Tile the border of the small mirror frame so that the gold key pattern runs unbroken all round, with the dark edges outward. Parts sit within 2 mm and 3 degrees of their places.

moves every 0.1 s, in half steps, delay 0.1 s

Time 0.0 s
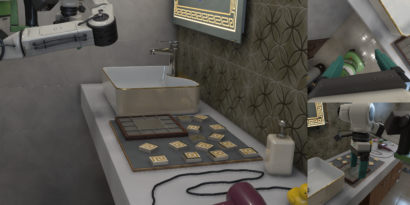C516 R412565679492598516596512474094e457539605

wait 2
Re501498497
Re502496499
R500502500e503492497
Re503490497
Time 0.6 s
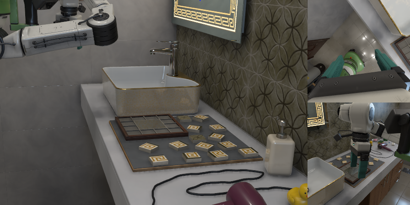C516 R412565679492598516596512474094e457538605

Re503490497
Re503488497
Re502484495
Re502486495
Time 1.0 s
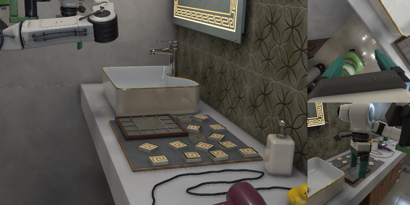C516 R412565679492598516596512474094e458536604

Re502486495
Re502486495
Re502486495
Re502484495
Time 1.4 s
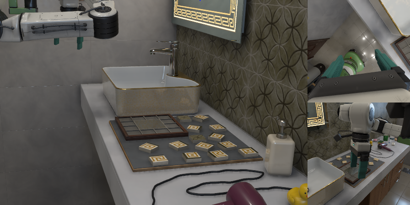C516 R412565679492598516596512474094e458533603

R499498498e501484496
Re501486496
Re499490498
R500498500
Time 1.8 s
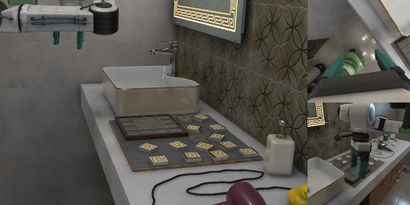C516 R412565679492598516596512474094e459530602

hold
hold
hold
hold
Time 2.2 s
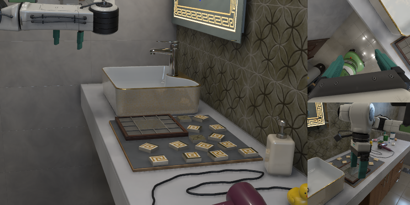C516 R412565679492598516596512474094e459529602

hold
B501500500
B504501500
B509502500
B515503500
B520503500
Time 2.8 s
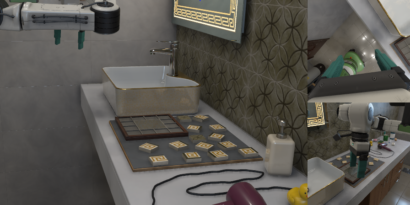C516 R414565679492598516596512474094e460529602

B525504500
B529505500
B533506500
B535506500
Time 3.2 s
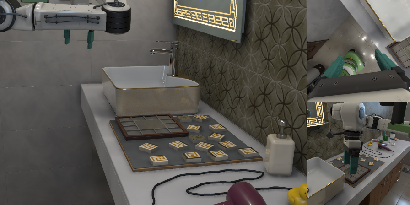C516 R424565683492598516596512474094e470529606

B537506500
B538507500
B539507500
B538506500
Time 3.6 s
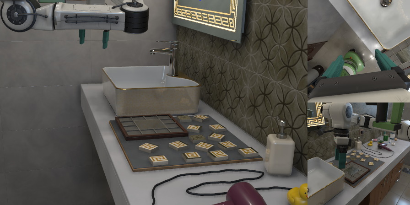C516 R439565688492598516596512474094e486529611

B536506500
B534506500
B531506500
B527505500
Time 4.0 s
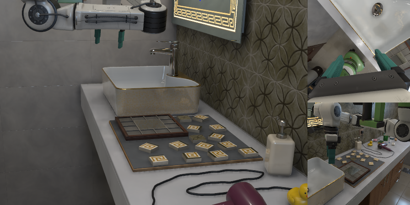C516 R455565693492598516596512474094e501529616

B523504500
B518503500
B513502500
B507501500
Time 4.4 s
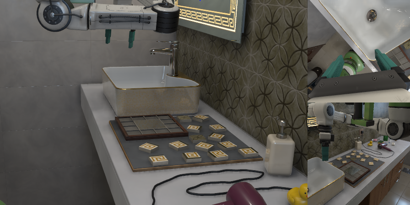C516 R465565697491598516596512474094e511529620

hold
hold
E499501
E486512
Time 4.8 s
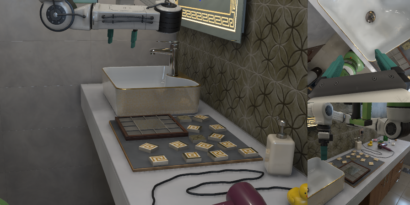C516 R466565697492598516596512474094e513529620

E467531
E453543
E458539
hold
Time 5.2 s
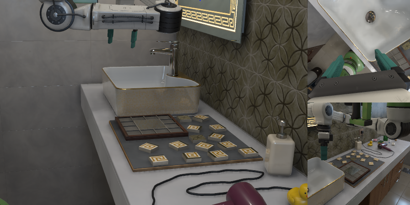C516 R466565697492598516596512474094e513529620

hold
hold
hold
hold
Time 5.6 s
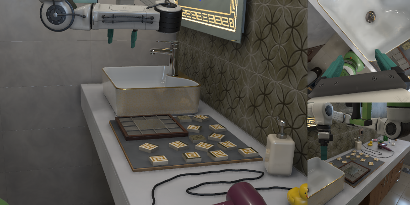C516 R466565697492598516596512474094e513529620

hold
R502502496500500500475
R521510481502500499500
R543520463503502498500
R562530447504502495500
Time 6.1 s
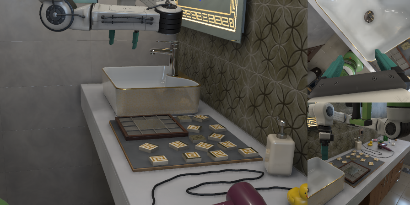C516 R469566695492598516596512474094e513530618

R572536441504502495500
R574538437504502495500
R576538436504502495500
R573536436504502495500
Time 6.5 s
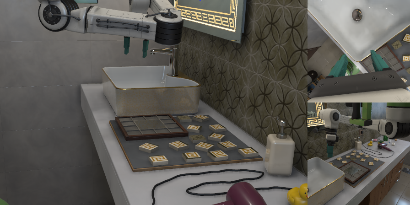C516 R484574682495598520596510473069e512536597

R573538436502502496500
R574540437502502496500
R574540437504502495500e463538417
R574542437504502495500
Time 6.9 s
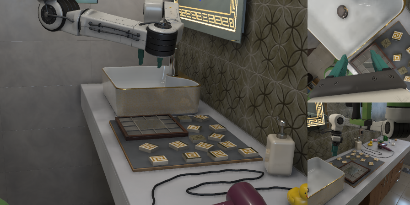C516 R500582669498597522596508472069e507543577

R573542438504502495500
R573544438504502495500
R573546438504504495500
R571550439503504493500
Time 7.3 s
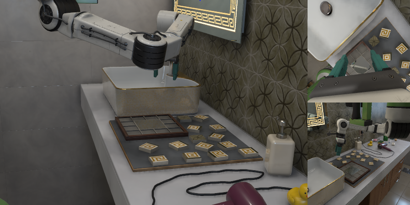C516 R516592656502597526596506471069e498550563

R569552440504502495500
R569556443504502495500
R567560444504502495500
R562564447503502493500
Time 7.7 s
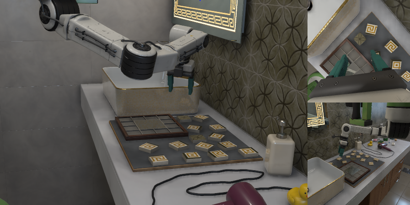C516 R530603643505596529595504469069e490556554

R558570452503502493500
R547574461504502495500
R535574470504502495500e476544503
R522562482504502495500
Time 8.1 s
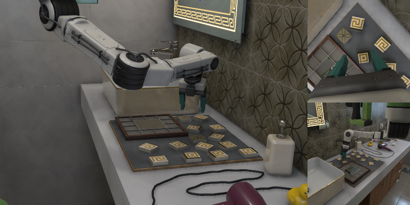C516 R542619634509595531595502468069e484563552

R512546493502502496500
R503524498
hold
hold
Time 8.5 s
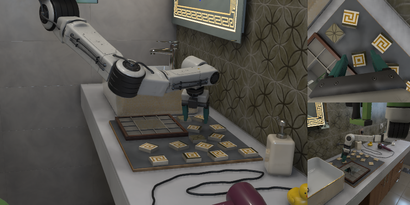C516 R544627632511594533595500468069e481569552

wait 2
R500500500
R507490491500508500490
R518472475500518500500
R532462453500528500500
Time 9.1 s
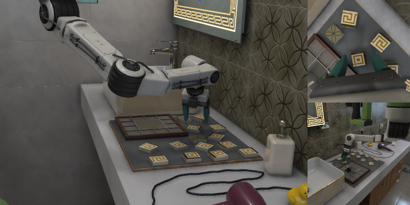C516 R545625631512594532593500464069e481569552

R546468433500534500500
R555478421502536499500
R556486418500534500500
R557492415500534500500
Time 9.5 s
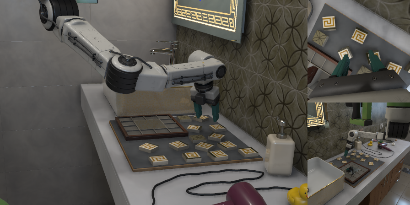C516 R555620616520594529582500443059e479565548

R558496417499536498500
R557502415499536498500e498498497
R557504415499536498500
R555512416500536500500
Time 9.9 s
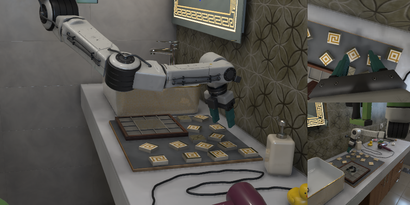C516 R567619599526594522564500423059e479563546

R556516418500534500500
R552524423500534500500
R546530429499536498500
R535536445499534498500
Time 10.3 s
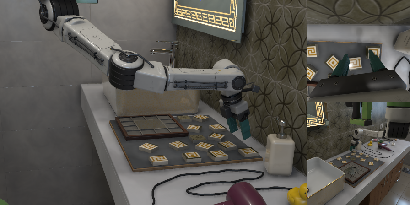C516 R579623582531594516543501410059e481562548

R523538468499528498500
R511530484499520498500
hold
hold
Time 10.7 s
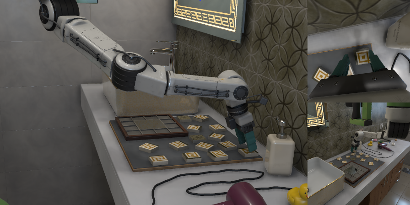C516 R583630575534594509525500403059e483564550

hold
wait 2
R501498502
hold
hold
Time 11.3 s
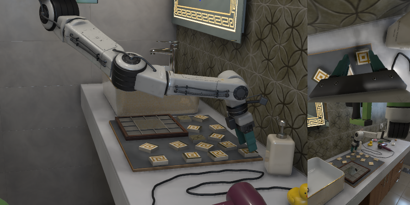C516 R583630575534594509526500403059e483564550

hold
R505502492499500503500
R510506485
R508512486
R503516493
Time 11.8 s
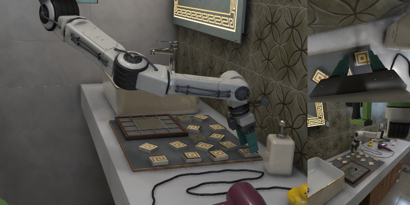C516 R584631574533594509526500403059e484563552

hold
hold
R498500501
hold
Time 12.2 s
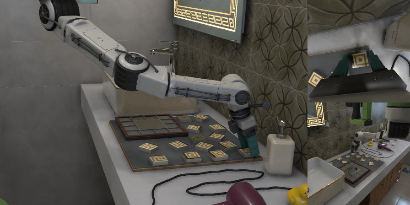C516 R584633573533594509526500403059e485564553

hold
hold
R500498500500500500460
R500498500500500500460
R500498500500500500460
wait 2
R500500500500500500460
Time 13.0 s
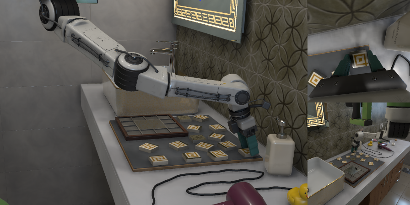C516 R584633573533594509526500403050e485564553

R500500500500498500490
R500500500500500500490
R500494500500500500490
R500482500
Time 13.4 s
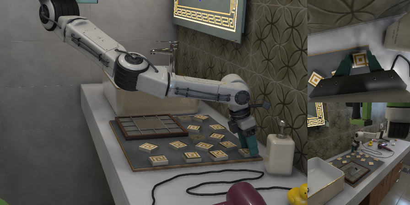C516 R584633573533594509526500403049e485564553

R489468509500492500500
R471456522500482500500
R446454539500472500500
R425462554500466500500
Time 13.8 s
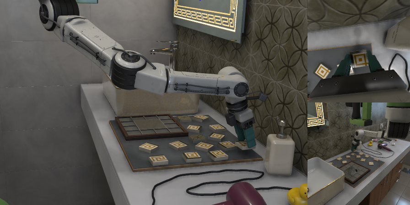C516 R580626576532594511534500406050e483562549

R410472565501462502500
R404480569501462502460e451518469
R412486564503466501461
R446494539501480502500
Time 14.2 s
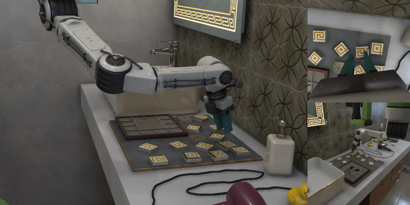C516 R562620589529594519557499418025e473563541

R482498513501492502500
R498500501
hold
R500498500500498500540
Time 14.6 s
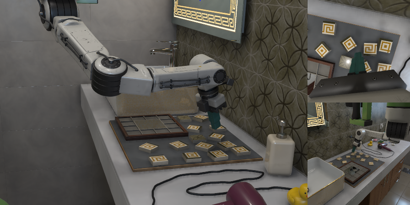C516 R558620592527594522562500422000e470565539

R502494496496490505540
R507488491492478510540
R515488486490470511540
R519490482487466510540
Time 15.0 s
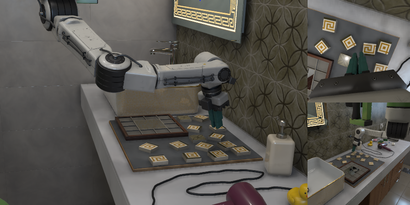C516 R559618591521596521570500429012e472562540

R523494477486466511540
R525498476486466511540
R525502476486466508536
R523504477483466507500
